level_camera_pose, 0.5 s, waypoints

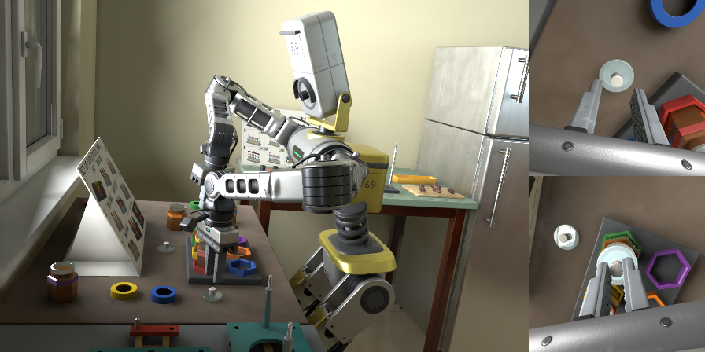R -121 405 1310, -14 98 15, 74 0 68, 14. L -66 481 1033, 0 100 0, -54 0 84, 32. Base. Camera 544, 2 23 97, 99 -10 0
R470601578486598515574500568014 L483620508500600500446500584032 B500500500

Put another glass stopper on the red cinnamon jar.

R469606578486598515574500568007 L483630508500600500446500584006
